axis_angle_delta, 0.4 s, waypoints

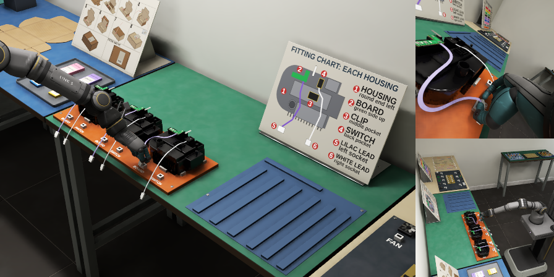R 579 -216 35, 24 -2 -97, 2 -100 3, 5, tips 16 25 92, 15 48 92, 6 38 53. Base. Camera -292 -1432 1079, 57 61 -55, 73 -69 -1

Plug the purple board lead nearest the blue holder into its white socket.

position: -0.2 0.0 0.7; rotation: -0.65 -0.60 0.46 0.1; gripper: 0.0; thumb: 0.2 1.9 -1.2; index: 0.3 -1.6 -1.0; middle: 0.0 0.0 0.0
base: 0.0 0.0 0.0
